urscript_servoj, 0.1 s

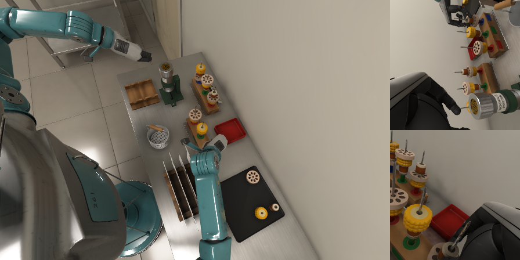R joints 63 28 -68 102 36 -68 70, 535 -37 114, -2 31 -95, 100 8 0, 11, tips 15 27 124, 15 63 126, 6 43 69. L joints 31 90 -19 131 68 -44 -24, 474 349 271, 58 32 -74, -50 87 -1, 14, tips 15 -26 125, 16 -67 126, 6 -44 74. Torso joints 323. Base. Camera 317 -204 822, 26 32 -91, 84 -53 5
servoj([1.1000, 0.4958, -1.1802, 1.7868, 0.6308, -1.1949, 1.2192]) # right
rq_move(227) # right
set_thumb([0.015, 0.027, 0.124]) # right
set_index([0.015, 0.063, 0.126]) # right
set_middle([0.006, 0.043, 0.069]) # right
servoj([0.5395, 1.5736, -0.3372, 2.2800, 1.1897, -0.7766, -0.4148]) # left
rq_move(218) # left
set_thumb([0.015, -0.026, 0.125]) # left
set_index([0.016, -0.067, 0.126]) # left
set_middle([0.006, -0.044, 0.074]) # left
set_torso([0.323])
set_base([0.000, 0.000, 0.0000])

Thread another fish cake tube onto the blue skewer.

servoj([1.1026, 0.4961, -1.1782, 1.7892, 0.6337, -1.1984, 1.2189]) # right
rq_move(220) # right
set_thumb([0.015, 0.025, 0.124]) # right
set_index([0.015, 0.065, 0.126]) # right
rq_move(217) # left
set_base([0.000, 0.000, -0.0001])
